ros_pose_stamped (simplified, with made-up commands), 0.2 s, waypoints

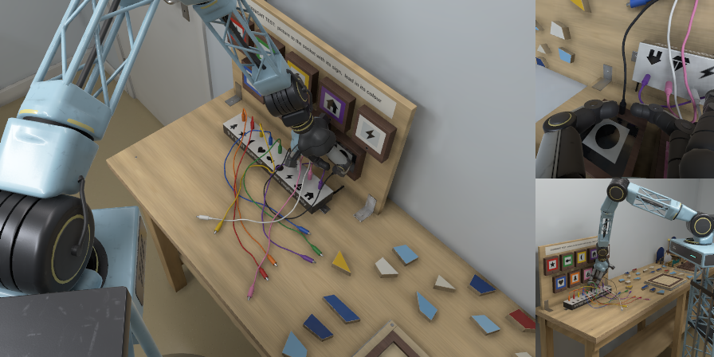R 486 -537 117, -13 -46 -88, 71 57 -41, 17, tips 0 -21 158, 30 126 156, 0 19 160, -30 124 158. Base. Camera -302 -284 1156, 60 -6 -80, -10 -99 0
pose: {position: {x: 0.4864, y: -0.5374, z: 0.1171}, orientation: {x: 0.392, y: 0.886, z: -0.245, w: 0.033}}
gripper: {position: 0.0169}
thumb: {thumb_x: 0.0000, thumb_y: -0.0212, thumb_z: 0.1581}
index: {index_x: 0.0303, index_y: 0.1257, index_z: 0.1558}
middle: {middle_x: 0.0000, middle_y: 0.0190, middle_z: 0.1601}
ring: {ring_x: -0.0303, ring_y: 0.1238, ring_z: 0.1576}
base: {forward: 0.0000, left: 0.0000, turn_left: 0.000}

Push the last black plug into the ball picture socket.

pose: {position: {x: 0.4884, y: -0.5175, z: 0.1371}, orientation: {x: 0.394, y: 0.885, z: -0.246, w: 0.034}}
gripper: {position: 0.0165}
thumb: {thumb_x: 0.0000, thumb_y: -0.0215, thumb_z: 0.1582}
index: {index_x: 0.0303, index_y: 0.1250, index_z: 0.1565}
middle: {middle_x: 0.0000, middle_y: 0.0191, middle_z: 0.1605}
ring: {ring_x: -0.0303, ring_y: 0.1236, ring_z: 0.1570}
base: {forward: 0.0003, left: 0.0000, turn_left: -0.001}
